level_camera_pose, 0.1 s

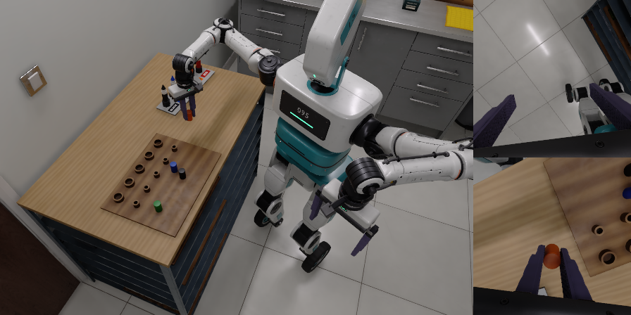R -186 1003 1039, 0 100 0, -81 0 -59, 26. L 272 821 410, 0 100 0, -67 0 74, 128. Base. Camera 1129, 1 78 63, 100 -1 0
R453751510500600500419500441026 L568705353500600500433500574128 B500500500

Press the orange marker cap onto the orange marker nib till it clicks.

R452749523500600500419500441015
